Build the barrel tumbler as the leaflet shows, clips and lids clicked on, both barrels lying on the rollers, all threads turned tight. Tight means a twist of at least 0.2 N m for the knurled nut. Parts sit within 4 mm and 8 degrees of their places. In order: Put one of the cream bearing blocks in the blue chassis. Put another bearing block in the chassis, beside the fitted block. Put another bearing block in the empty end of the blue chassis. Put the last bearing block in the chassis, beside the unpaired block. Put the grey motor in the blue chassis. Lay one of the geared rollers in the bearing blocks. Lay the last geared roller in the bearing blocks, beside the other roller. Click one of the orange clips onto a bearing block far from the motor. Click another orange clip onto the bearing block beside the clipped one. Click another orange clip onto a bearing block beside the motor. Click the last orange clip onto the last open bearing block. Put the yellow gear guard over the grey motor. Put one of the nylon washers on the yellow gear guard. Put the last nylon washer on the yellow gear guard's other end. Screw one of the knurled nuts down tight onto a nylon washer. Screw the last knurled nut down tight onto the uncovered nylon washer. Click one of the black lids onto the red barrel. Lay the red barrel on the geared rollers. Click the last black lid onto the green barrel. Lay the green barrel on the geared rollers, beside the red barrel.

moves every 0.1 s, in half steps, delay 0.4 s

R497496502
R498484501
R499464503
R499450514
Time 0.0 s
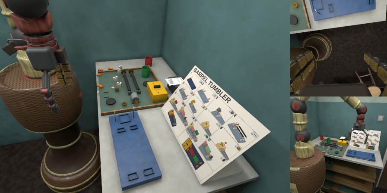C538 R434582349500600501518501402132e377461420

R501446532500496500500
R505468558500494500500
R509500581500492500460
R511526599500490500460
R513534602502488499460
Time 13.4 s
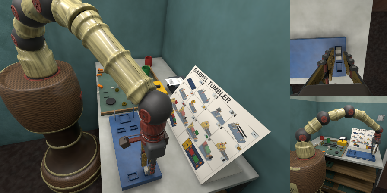C538 R507627318500600500531500405024e433514381

R465488608501512502500
R463496609501512502500
R464496606501512502500
R465496608503510501500
R463496609502510499500
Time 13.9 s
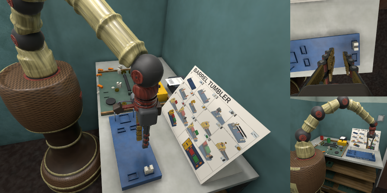C538 R500616339500600500522499403025e425495394

R463496609502512499500
R463494609501512502500
R463496609501512502500
R465496608503512501500
R465496608503512501500
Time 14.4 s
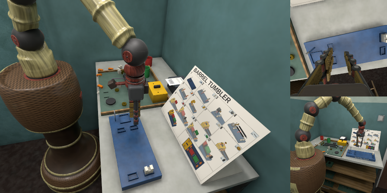C538 R491616367501600499512499401032e417483410

R465496608503512501500
R463496609503510501500
R463496609503510501500
R464496611503512501500
R464496611503512501500
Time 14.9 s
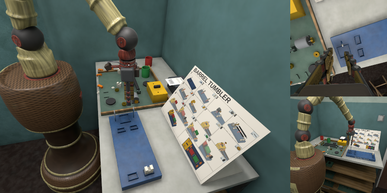C538 R482615396500600499501499400032e410475424

R465494608502512499500
R465496608502512499500
R465496608503512501500
R465498608503510501500
R467498607503510501500
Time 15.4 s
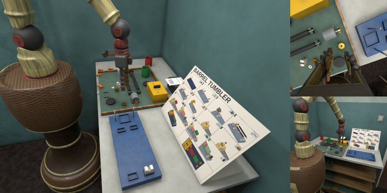C538 R473615424500600499490499400032e401470436

R467504604503512501500
R474520584503510501500
R480538559504506500500
R489544532
R496536512
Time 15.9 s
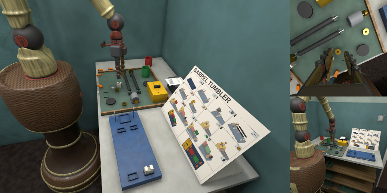C538 R465616452500600498480498402032e395468447

R498520501503500501500
hold
hold
hold
hold
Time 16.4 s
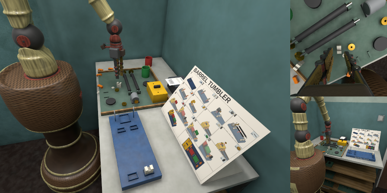C538 R462625461500600499477499403032e400471451

hold
R502498496
R501498495
hold
R498496497
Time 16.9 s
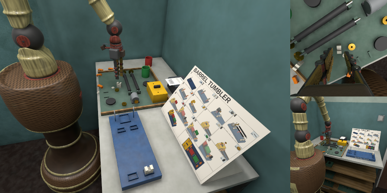C538 R462625461500600500477500403032e400471450

hold
hold
R497518499
R496540498
R496554498500498500500
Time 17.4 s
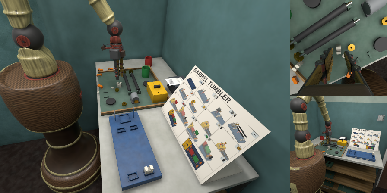C538 R462625460500600500477500403032e400472450

R498554497
R496546498
R496532498
R497514499
hold
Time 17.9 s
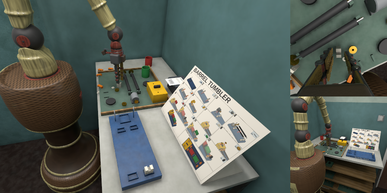C538 R462635460500600500478500402032e408477452

R499496498
R499498498500500500475
hold
hold
R498496497
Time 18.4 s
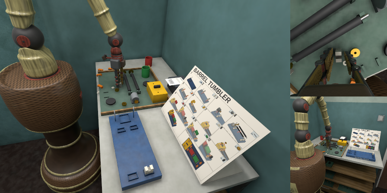C538 R462640460500600500478500402032e411479452

R498496497
hold
hold
hold
hold
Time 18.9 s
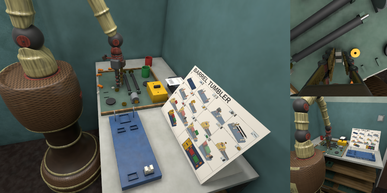C538 R462640460500600500478500402016e411479452

hold
hold
hold
hold
R499476498
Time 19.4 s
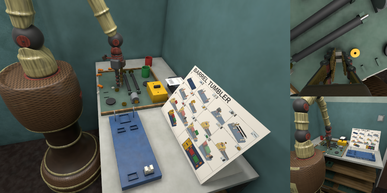C538 R462640460500600500478500402015e412479452

R499454494
R502436480500498500500
R506436459500496500500
R513452429500492500500
R519474404500490500500
R522490390498490501500
R523494388498490501500
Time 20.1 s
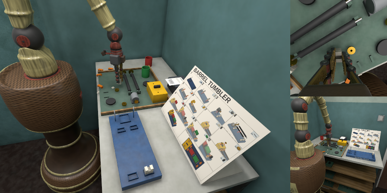C538 R463629457501600500479500402015e403473449

R521496389498490501500
R520494390497488499500
R521496392496488500500
R521496392496490500500
R522496390497490499500
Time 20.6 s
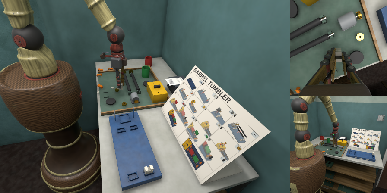C538 R469626430500600502489502401015e405473437

R522494390497488499500
R520496390497488499500
R521496392497488499500
R521496392497490499500
R521494392496490500500
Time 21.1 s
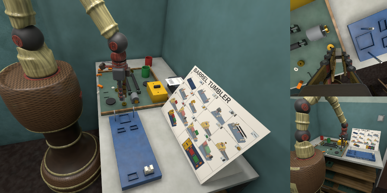C538 R474625402500600501499501400015e409477425

R519496393497488499500
R522494393497488499500
R522494393497488499500
R520494394498490501500
R519494393497490499500
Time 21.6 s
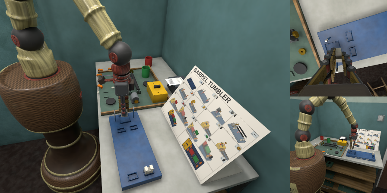C538 R480624373500600501509501400015e414482411

R522496393497488499500
R522494393497488499500
R520494394497490499500
R520492394497490499500
R520496399497490499500
